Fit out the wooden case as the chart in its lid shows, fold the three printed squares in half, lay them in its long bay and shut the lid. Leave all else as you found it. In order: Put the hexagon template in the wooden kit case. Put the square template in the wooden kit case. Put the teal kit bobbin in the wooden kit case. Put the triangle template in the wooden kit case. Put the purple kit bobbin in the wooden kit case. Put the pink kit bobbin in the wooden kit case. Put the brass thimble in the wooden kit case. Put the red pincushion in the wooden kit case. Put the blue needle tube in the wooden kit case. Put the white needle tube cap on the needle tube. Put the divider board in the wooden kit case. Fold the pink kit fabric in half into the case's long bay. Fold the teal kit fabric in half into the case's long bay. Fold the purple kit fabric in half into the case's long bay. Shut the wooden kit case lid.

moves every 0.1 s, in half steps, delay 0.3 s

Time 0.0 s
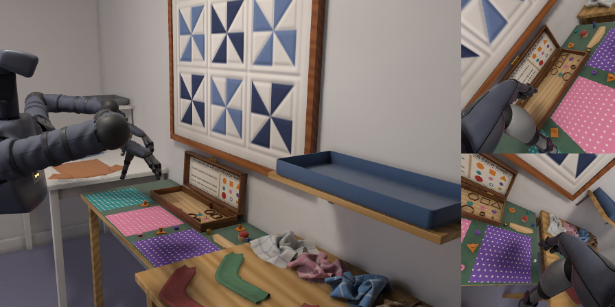C514 R423610610500600500599500514096t515488623i521606624m504606625r487607622l472604602e422557529 L401613707500600500401500486096t515512623i521394624m504394625r487393622l472396602e297561713

hold
B503500505
B510500517
B519501533
L501502504 B528501548
R503502505 B535502558
R501502504 B538502565
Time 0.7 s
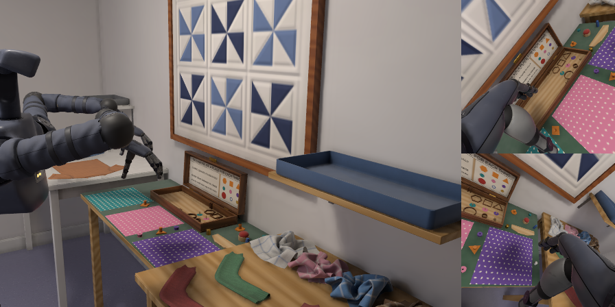C514 R424610613500600500599500517096t515488623i521606624m504606625r487607622l472604602e425557531 L399613710500600500402500483096t515512623i521394624m504394625r487393622l472396602e296561713

B539502568
L498500500 B539502566
B535502560
B529502549
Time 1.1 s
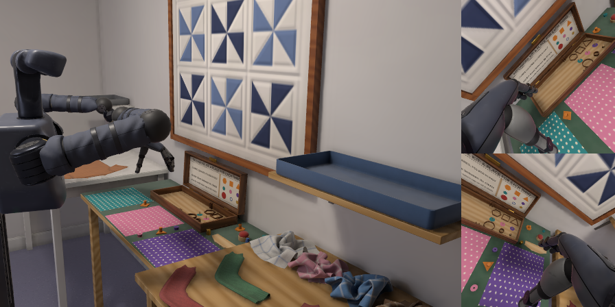C514 R431610633500600500595500532096t515488623i521606624m504606625r487607622l472604602e445557554 L391613725500600500405500467096t515512623i521394624m504394625r487393622l472396602e288561710

B521501535
B511501518
R499498494 L501496496
L501496494
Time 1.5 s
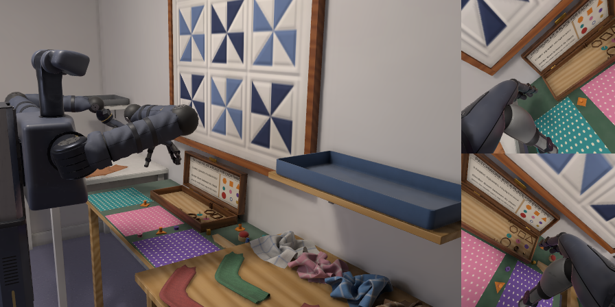C514 R435610659500600500586501550096t515488623i521606624m504606625r487607622l472604602e462557581 L377613740500600500414500450096t515512623i521394624m504394625r487393622l472396602e279561706

hold
hold
hold
B500500500
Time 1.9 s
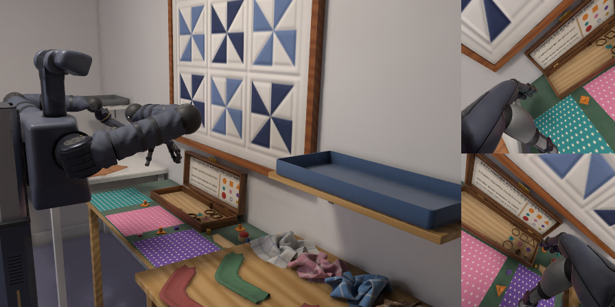C514 R434610660500600500586500552096t515488623i521606624m504606625r487607622l472604602e465557586 L376613741500600500415500448096t515512623i521394624m504394625r487393622l472396602e278561705

Li501500500r500508501l500501501
Li502500500m501500500r500538496l502520507
Lm502500500r502562471l505552498
Li502500500r502552450l507562471
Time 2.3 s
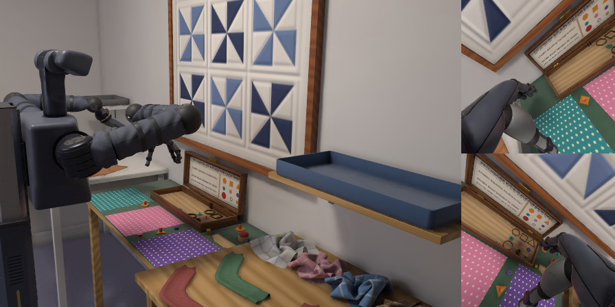C514 R435610661500600500586500552096t515488623i521606624m504606625r487607622l472604602e465557586 L376613741500600500415500448096t515512623i521394624m504394625r487393622l472396602e278561705

Lr503524452l505539452
Ll502512465
Ll500499484
Lr500500498
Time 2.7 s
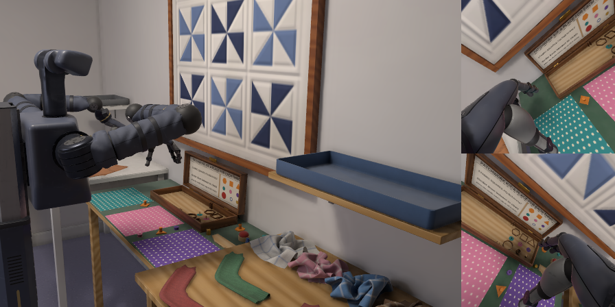C514 R435610661500600500586500552096t515488623i521606624m504606625r487607622l472604602e465557586 L376613741500600500415500448096t515512623i524395624m506394625r490459582l478459588e278561705

Ll500499497
Ri501500500r500492501l500499501
Ri502500500m501500500r500462496l502480507
Rm502500500r502438471l505448498
Ri502500500m502500500r502448450l507438471
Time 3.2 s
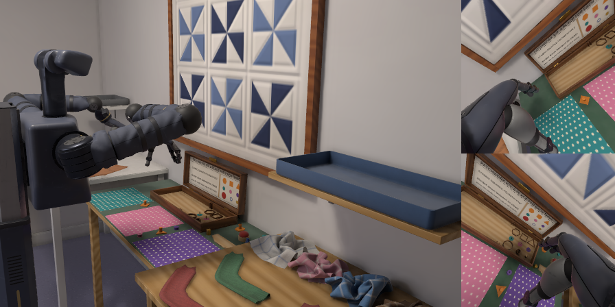C514 R435610661500600500586500552096t515488623i521606624m504606625r487607622l472604602e465557586 L376613741500600500415500448096t515512623i524395624m506394625r490460566l478461561e278561705

Rr503476452l505461452
Rl502488464
Rl500501484
Rr500500498
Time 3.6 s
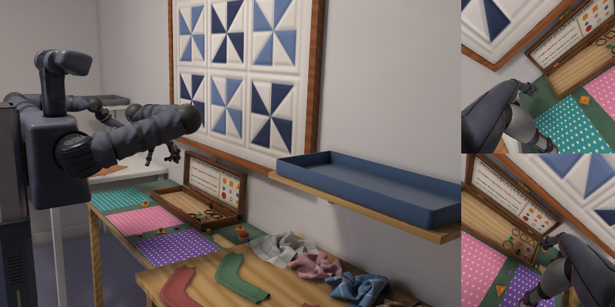C514 R435610661500600500586500552096t515488623i523605624m506606625r489544593l477550598e465557586 L376613741500600500415500448096t515512623i524395624m506394625r490460566l478461560e278561705

R506504499t500508501i500489501m500492500l500501497 L502504498500498500500t500492501i500511501m500508500
R517510497t500512501i500485501m500488500 L507510497500496500500t500488501i500515501m500512500
R531520496t500513501i500487500m500488500 L513518494500494500500t500487501i500513500m500512500
R542526496t500512500i500489500m500488500 L520526494500492500500t500488500i500511500m500512500
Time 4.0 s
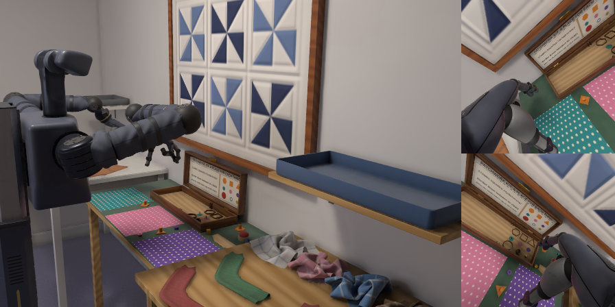C514 R435610661500600500586500552096t515488623i524605624m506606625r490540567l478539561e465557586 L376613741500600500415500448096t515512623i524395624m506394625r490460566l478461560e278561705

R548530495t500513500i500488500m500488500 L522530492500490500500t500487500i500512500m500512500
R550532493t500512500i500488500m500488500 L520530492500490500500t500488500i500512500m500512500
R550530493t500512500i500488500m500488500 L520530492500490500500t500488500i500512500m500512500
R548530495t500510500i500495500m500488500 L520530494500490500500t500490500i500505500m500512500
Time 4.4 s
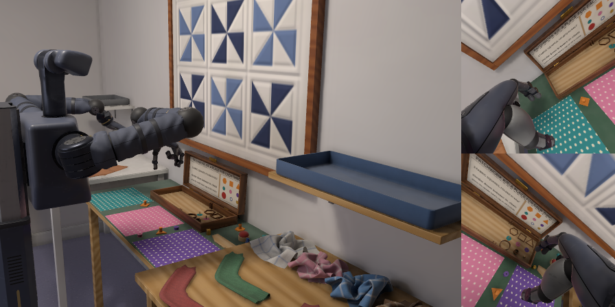C514 R440614660500600500586500552072t515503624i524588625m506592625r490540566l478539560e468560582 L378617740500600500417500444072t515497624i524412625m506408625r490460566l478461560e280562707

R548532495t500508500i500495500m500495500 L520530494500490500500t500492500i500505500m500505500
R548532495t500502500m500496500 L520530492500488500500t500498500m500504500
R548530495500498500500t500499500i500499500m500499500 L520530492500488500500t500501500i500501500m500501500
R550530493t500506499i499496499m500495499r500500499l501500499 L520530492502490500500t500494499i499504499m500505499r500500499l501500499
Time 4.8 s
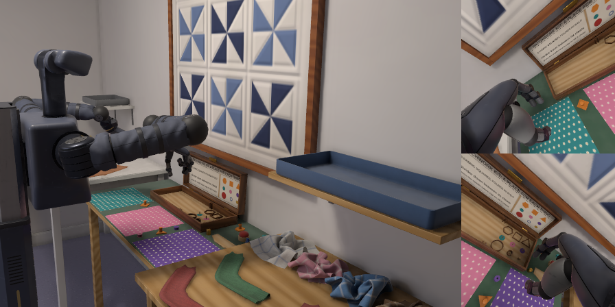C514 R451621659500600500586500552042t515518624i524574625m506576625r490540566l478539560e471564576 L383623739500600500422500438042t515482624i524426625m506424625r490460566l478461560e284566712

R550532493t500502500i499500500m500499500l501500500 L520532492502490500500t500498500i500501500m501501500
R548532495t500507499i500497499m500497499l500500499 L520532494500490500500t500493499i500503499m500503499
R548530495t500499500i501502500m500501500l500500501 L522530494500490500500t500501500i500498500m500499500
R548530495 L520530494500490500500r500500501
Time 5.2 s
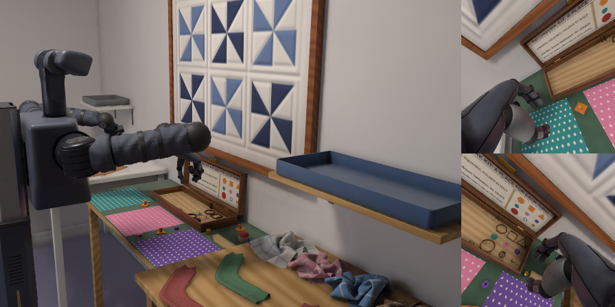C514 R462628657500600499585501553035t515521624i524571625m506572625r490540566l479539559e473569570 L387630737500600500427500432035t515479624i524429625m506429625r490460566l479461560e289571716

R550530493i500502501r500500501 L520530492500490500500
R548532493 L520530492500490500500
R548532495 L520530494500490500500
R550530495 L520530494500490500500
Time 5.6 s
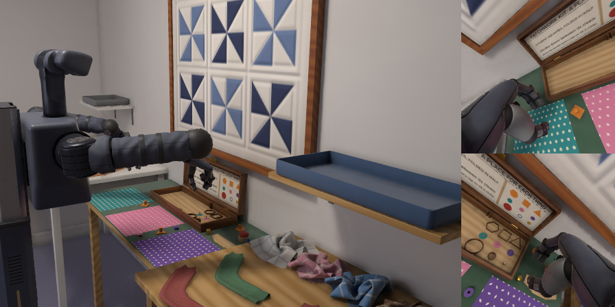C514 R473635656499600500585501552032t515524624i524571625m506571625r490540566l479539560e474573566 L392637736500600500433500426032t515476624i523429625m506429625r490460566l479461559e294578720

R548532495 L520532492500488500500
R547532497 L520532492500488500500
R547534501500498498500 L520532494500490500500
R544534504 L518532493500488500500
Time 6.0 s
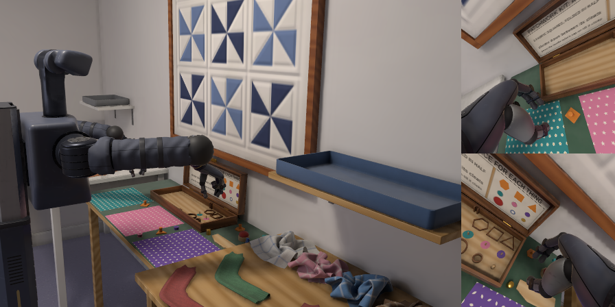C514 R482641655499600500585501553034t515523624i524572626m506571625r490540566l479539560e475577563 L395643734500600500438500422033t515477624i523429625m506429625r490460566l479461559e300586723

R543536508 L516532493500490500500
R540538512 L513534494502494500500
R537540517 L509536496
R535540521 L507536497500498500500
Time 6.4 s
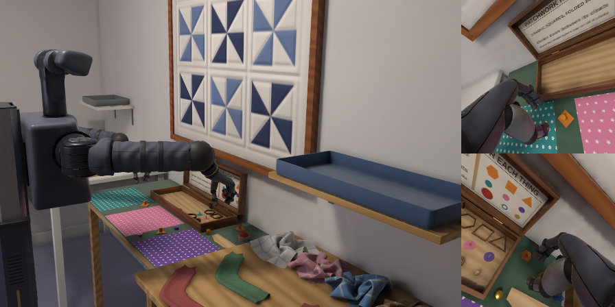C514 R494649655500600499585500553034t515523624i524571626m506571625r490540566l479539560e475581563 L400651732500600499446500416033t515477624i523429625m506429625r490460566l479461559e307594725

R533538521 L504534501
R531536518 L500534500
R528530516 L500528498
R518520512 L500518500
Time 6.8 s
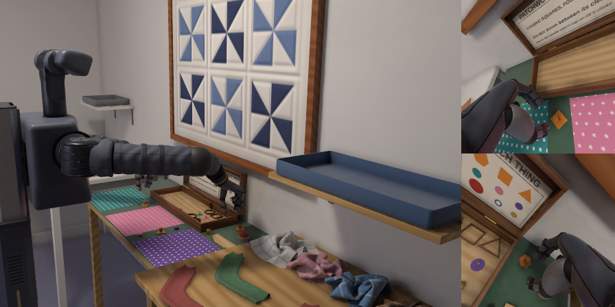C514 R503658658500600499585501553034t515523624i524571626m506571625r490540566l479539560e474587568 L403659731500600500449500414033t515477624i523429625m506429625r490460566l479461559e310599725

R509512506 L500510500
R504504503
R502500500
hold
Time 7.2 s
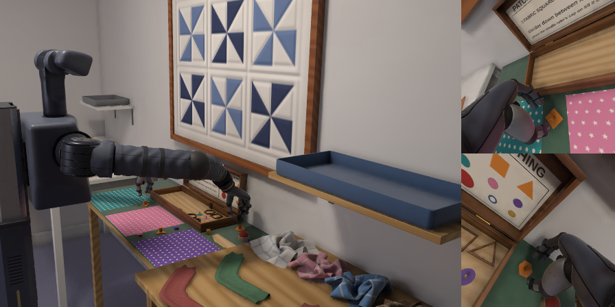C514 R509665662500600499585500553034t515523624i524571626m506571625r490540566l479539560e472591573 L403665732500600500449500414033t515477624i523429625m506429625r490460566l479461559e311602724

hold
R500506500 L500506500
R502512500 L500512500
R504520501 L500520498
R506524501 L502524498
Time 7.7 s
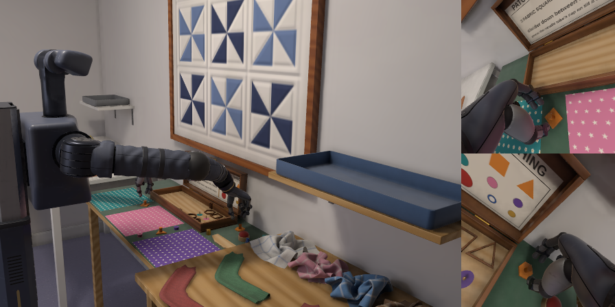C514 R509665662500600500585500553034t515523624i524571626m506571625r490540566l479539560e472592574 L403665731500600500449500414033t515477624i523429625m506429625r490460566l479461559e311602724

R504526503 L502526500
R502526502 L500526500
R502524500 L500524498e506504501
R502520500 L500522500
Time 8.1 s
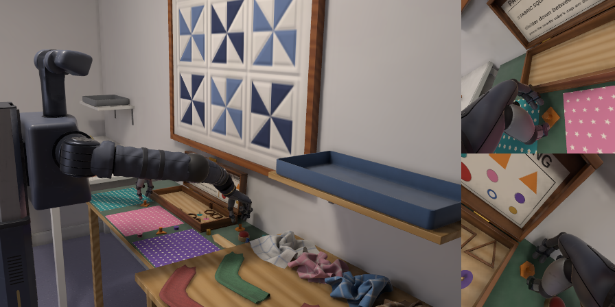C514 R510669662500600499585500553034t515523624i524571626m506571625r490540566l479539560e471594575 L403669731500600500449500414033t515477624i523429625m506429625r490460566l479461559e312604724

R500516500 L500516502
R500510500 L500512498
R500504500
hold
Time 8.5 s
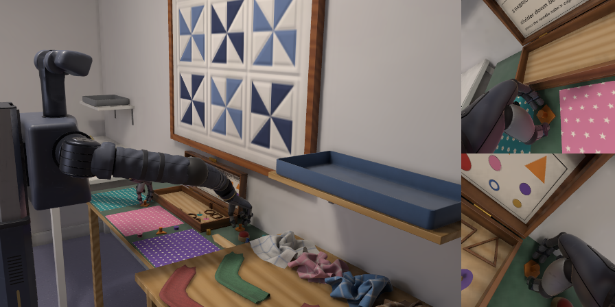C514 R510674663500600500585500553034t515523624i524571626m506571625r490540566l479539560e470597577 L403674731500600500449500414033t515477624i523429625m506429625r490460566l479461559e313605724

hold
Rt500504501i500494500m500496501 Lt500496500i500504500m500504500
hold
Rt500505500i500494500m500495500 Lt500496500m500504500
Rt500506500i500494500m500494500 Lt500497500i500504500m500504500
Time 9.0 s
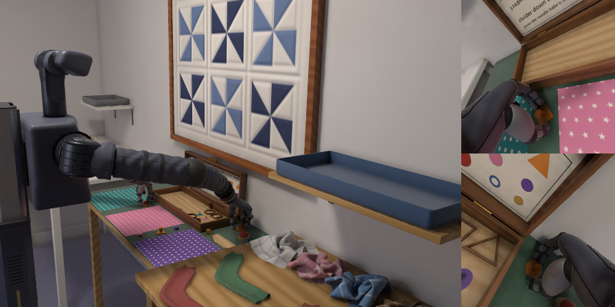C514 R510676663500600500585500553034t515523624i524571626m506571625r490540566l479539560e470598577 L403676731500600500449500414033t515477624i523429625m506429625r490460566l479461559e313606723

Rt500506500i500494500m500494500 Lt500497500m500504500
Rt500505500i500494500m500494500 Lt500497500i500504500m500504500
Rt500505500i500493500m500494500 Lt500497500i500504500m500504500
Rt500506500i500493500m500494500 Lt500497500i500504500m500504500
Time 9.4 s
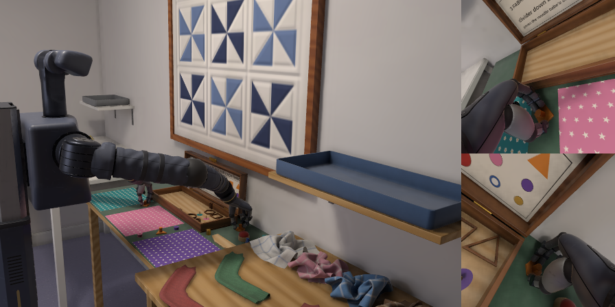C514 R510676663500600500585500553021t515528625i524564626m506565626r490540566l479539560e470598577 L403676731500600500449500414024t515473624i523433625m506434625r490460566l479461559e313606723

Rt500506500i500493500m500494500 Lt500497500i500504500m500504500
Rt500503499i500498499m500498499r500500499l500500499 Lt500497500i500504500m500504500
Rt500507497i499498498m500496497r500500498l500500498 Lt500497500i500504500m500504500
Rt501512495i498496497m500494496r500500497l500500497 Lt500497500i500504500m500504500
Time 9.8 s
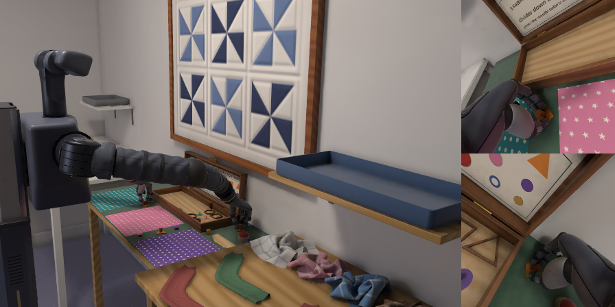C514 R510676663500600500585500553007t515534625i524555626m506558626r490540566l479539560e470598577 L403676731500600500449500414014t515469624i523439625m506440625r490460566l479461559e313606723

Rr500500497l501500497 Lt500496500i500504500m500505500
Rt500507498i500499499m500495498r500500497 Lt500501500m500499500
Rr500500497l501501498 Lt500496499i500501500m500501499r500500499
Rt499506498r500500497l500500498 Lt500491497i499502499m500503498r500500497l500500498
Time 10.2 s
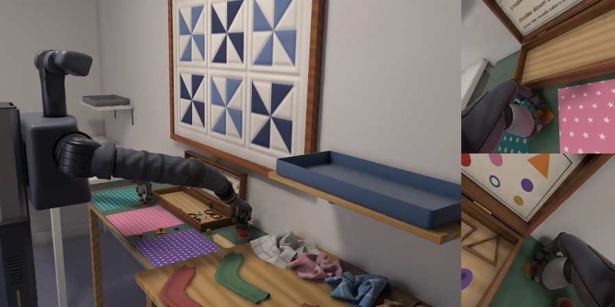C514 R510676663500600500585500553004t516536624i523552625m506558626r490540564l479539558e470598577 L403676731500600500449500414008t515466624i524443625m506444625r490460566l479461559e313606723

Rr500500497l500500498 Lt501489497m500505498
Lt501493498m500504498r500500497l500500497
Ri500499500r500501498l500501498 Lt501493498i499504498m500505498r500500497
Li499505498r500500497l501499498
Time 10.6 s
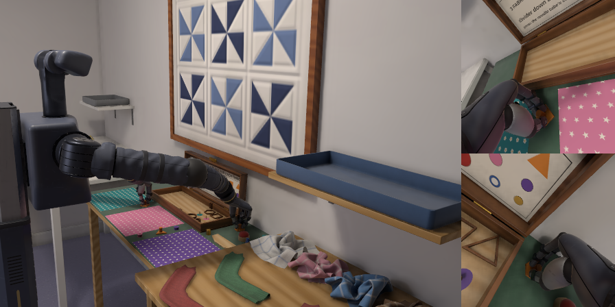C514 R510676663500600500585500553004t516536624i524552625m507558626r490540560l479540555e470598577 L403676731500600500449500414006t515465624i524444626m506444625r490460564l479461558e313606723

Lt500492498r500500497l501499498
Rm499494497r499501499l500501499 Lr500500497l500499498
Ll500500498
R498492498 Lt500491497r500499497l500500498
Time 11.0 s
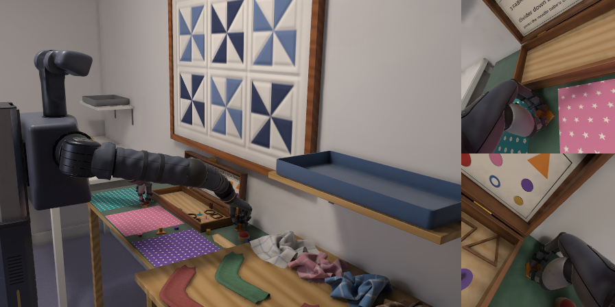C514 R510676663500600500585500553005t516536624i524552625m507558626r490541558l479541553e470598577 L403676731500600500449500414006t516465624i523444625m507445625r490460561l479460555e313606723

R496480497r500501499l500500499 Ll500499498
R491464496 Lt500490497
R479452492 Lm499505498r499499499l500499499
R469450492
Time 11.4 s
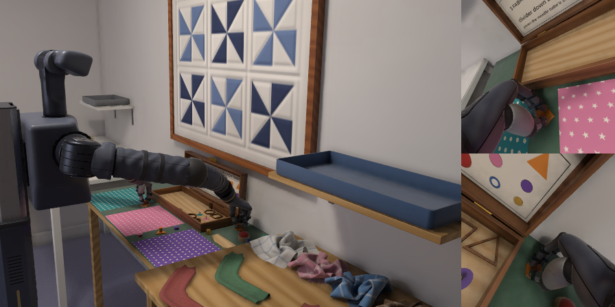C514 R510675663500600500585500553004t516536624i524552625m506558625r490541557l478542552e470598577 L403676731500600500449500414006t516465624i523444625m507445625r490459558l479459552e313606723

R461456501
R460468517t499509497i499499499r500501499 Lr500498499
R461484535500498502500m500494497 Lt501490497
R462494548t499510497m500493497
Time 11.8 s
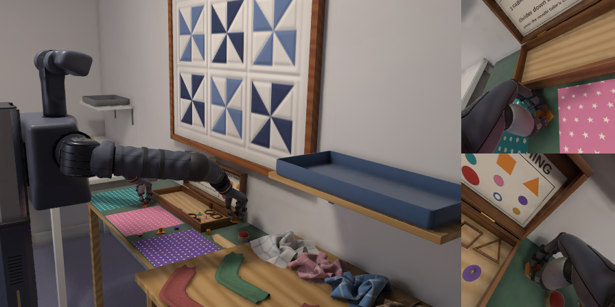C514 R506666661501600500585500553004t516536624i524552625m506558625r490542557l478542551e472592573 L403676731500600500449500414005t515464624i523444625m506445625r490459556l478458551e313606723

R464500550500498500500t498507498m500494498 Li499505498m500506497
R464502550t498506498i500499500
R466502550500498500500
R466502550500496500500m500494497
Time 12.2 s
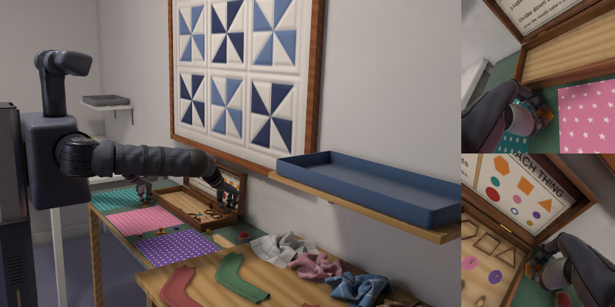C514 R496662670500600500584500554004t516536624i523553625m506558625r490543556l478542551e471590577 L403676731500600500449500414005t516464624i523444625m506445625r490457556l478458551e313606723

R464502550i500500499
R464502550
R466500550500498500500
R466500550
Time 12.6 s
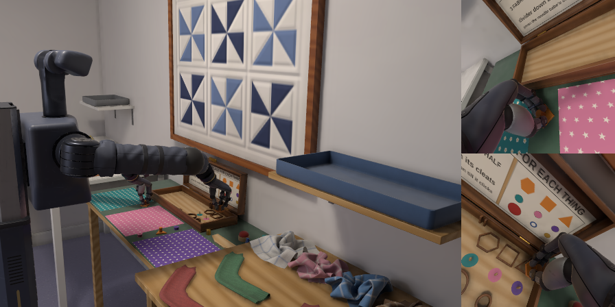C514 R490662679500600500583500556004t515536624i523552625m506558626r490543556l478542551e467591588 L403676731500600500449500414005t516464624i523444625m506445625r490457556l478458551e313606723

R465500552502498498500e465518544
R469506553502496498500e459534541
R478514551e452538546
R489524545e447532551
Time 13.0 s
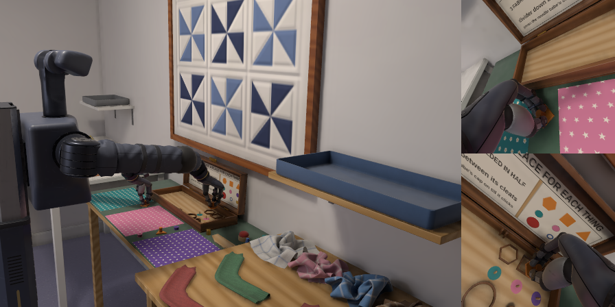C514 R482663691500600499582501557005t515536624i523553624m506558625r490543556l478542551e460593599 L403676731500600500449500414005t516464624i523444625m506445625r490457556l478458551e313606723

R501534539500500500500t499509498i500499501m500493497
R505534525t499510497
R504528511i500499500m499492496
R504518501m499492496
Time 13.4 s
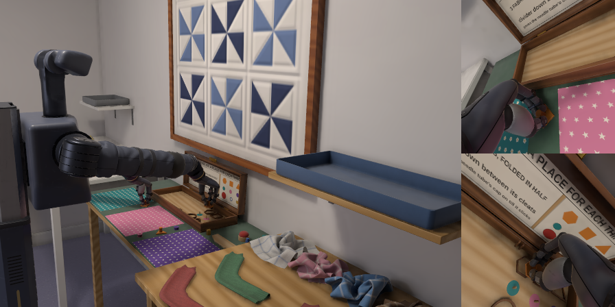C514 R478666702500600500581500558005t515536624i523553624m506558625r490543556l478542551e450600609 L403676731500600500449500414005t516464624i523444625m506445625r490457556l478458551e313606723

hold
R502500500
hold
hold
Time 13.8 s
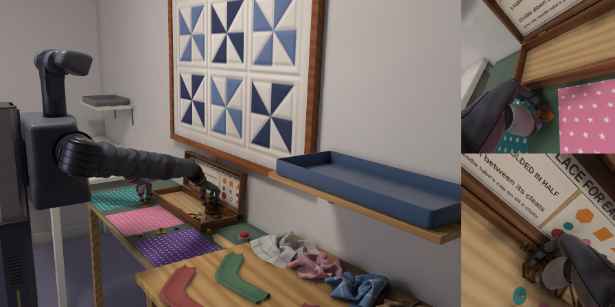C514 R478672705500600500581500558004t515537624i524553625m506558625r490543556l478542551e443603614 L403676731500600500449500414005t516464624i523444625m506445625r490457556l478458551e313606723

R500500500
R500502500
R500504500 Lt500489497m500505498
R500506500
R500506500
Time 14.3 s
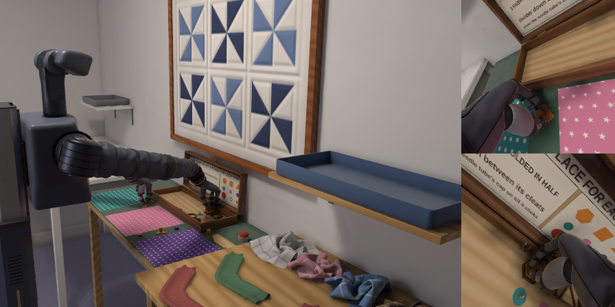C514 R479672705500600500581500558004t515537624i524553625m506558625r490543556l478542551e442603614 L403676731500600500449500414005t516464624i523444625m506445625r490457556l478458551e313606723

R500508498
R502508498
R502510498
R502500500
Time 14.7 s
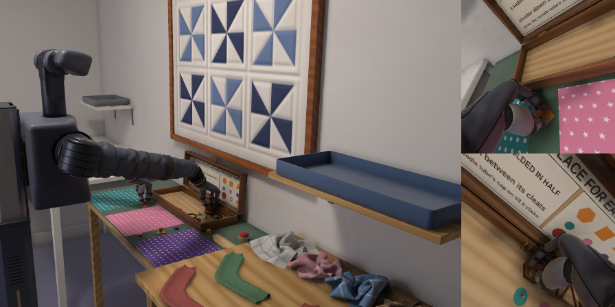C514 R478673706500600500581500558004t515536624i524553625m506558625r490543556l478542551e442604615 L403676731500600500449500414005t515464624i523444625m506445625r490457556l478458551e313606723

hold
R502502500
Rt498511497
hold
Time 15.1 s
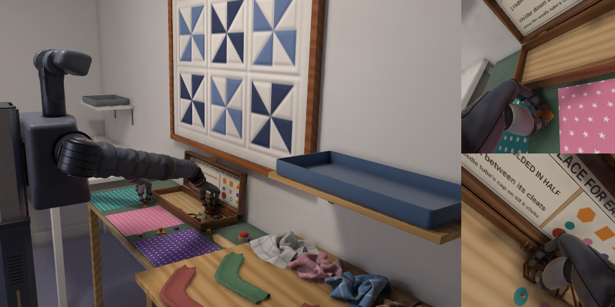C514 R478673705500600500581500558004t515537624i524553625m506558625r490543556l478542551e441604615 L403676731500600500449500414005t515464624i523444625m506445625r490457556l478458551e313606723

hold
R503502496
hold
hold
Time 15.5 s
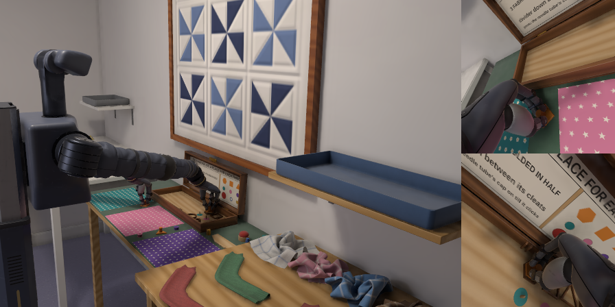C514 R478673706500600500581500558004t515536624i524553625m506557625r490543556l478542551e441604615 L403676731500600500449500414005t515464624i523444625m506445625r490457556l478458551e313606723

hold
R502502498
R503500496
hold
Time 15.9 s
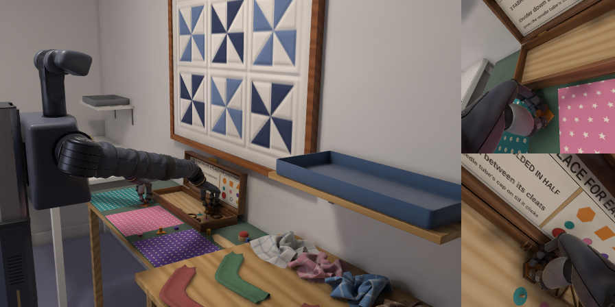C514 R479673705500600500581500558004t515537624i524553625m506558625r490543556l478542551e442604614 L403676731500600500449500414005t515464624i523444625m506445625r490457556l478458551e313606723

hold
R502502498
R502504498
R502506498
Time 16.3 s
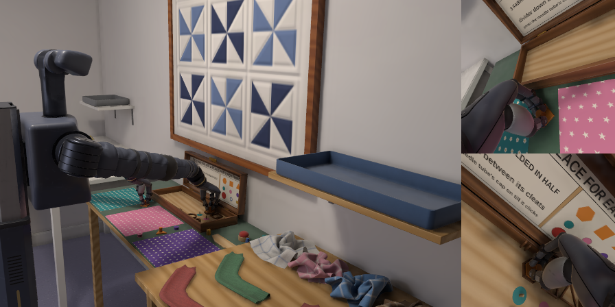C514 R479673705500600500581500558004t515537624i524553625m506558625r490543556l478542551e443604614 L403676731500600500449500414005t515464624i523444625m506445625r490457556l478458551e313606723

hold
R502508500t497511496
R502510500
R502500500500500500500
hold
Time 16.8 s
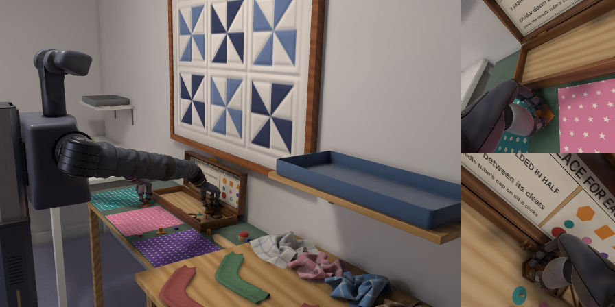C514 R479673705500600500581500558004t515536625i524553625m506557625r490543556l478542551e443604614 L403676731500600500449500414005t515464624i523444625m506445625r490457556l478458551e313606723

hold
Rt499511496i499497499m500494498
hold
hold
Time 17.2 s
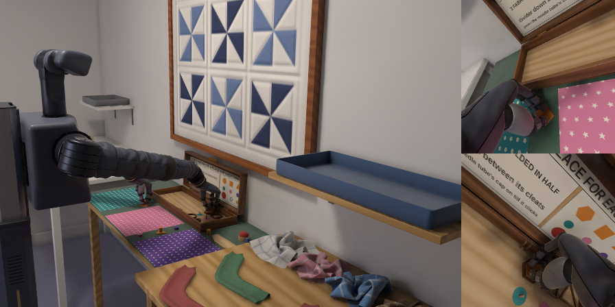C514 R479673705501600501581499558004t515536624i524552625m506557625r490543556l478542551e443604614 L403676731500600500449500414005t516464624i523444625m506445625r490457556l478458551e313606723

R500502498
hold
hold
hold
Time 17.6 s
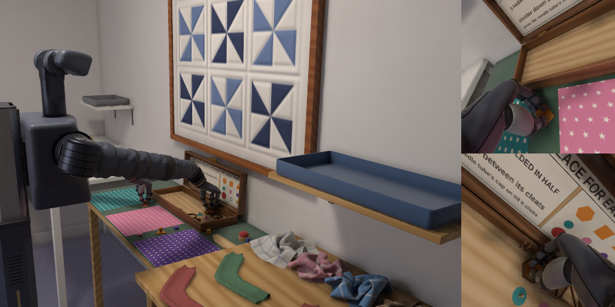C514 R479673705501600500581499558004t515536624i523551624m506557626r490543556l478542551e443604614 L403676731500600500449500414005t515464624i523444625m506445625r490457556l478458551e313606723

hold
R500504500t498510497i500499500
Rt498511496m500493496 Li500504499m500506497
R500506500
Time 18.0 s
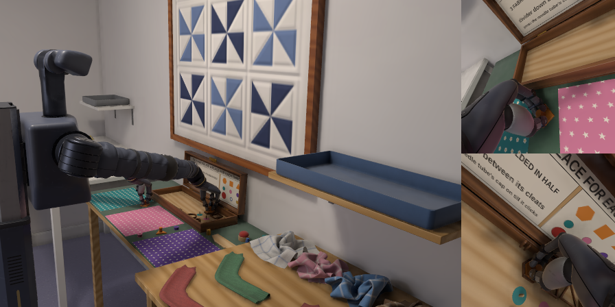C514 R479673705501600500581499558004t515536624i523552624m506557626r490543556l478542551e443604613 L403676731500600500449500414005t515464624i523444625m506445625r490457556l478458551e313606723

Ri499498499
hold
hold
R500506498
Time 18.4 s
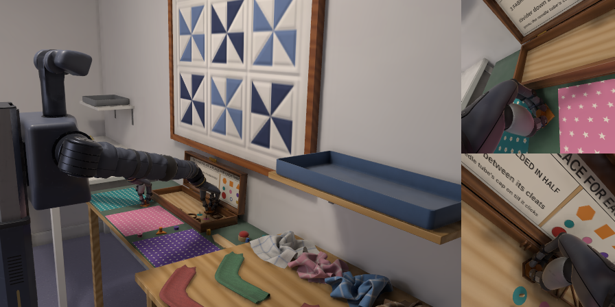C514 R479673705501600501581499558004t515536624i523552625m506557625r490543556l478542551e443604614 L403676731500600500449500414005t516464624i524444625m507444625r490457556l478458551e313606723

hold
R500508498
hold
R500508498
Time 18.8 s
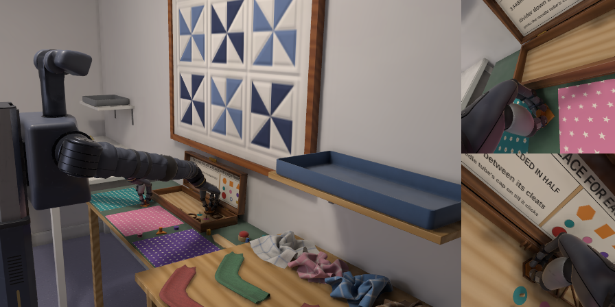C514 R479674705501600501581499558004t515536624i523551624m506557625r490543556l478542551e443604614 L403676731500600500449500414005t516464624i524444625m507444625r490457556l478458551e313606723

hold
R498508498
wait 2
R500504498
R500502498
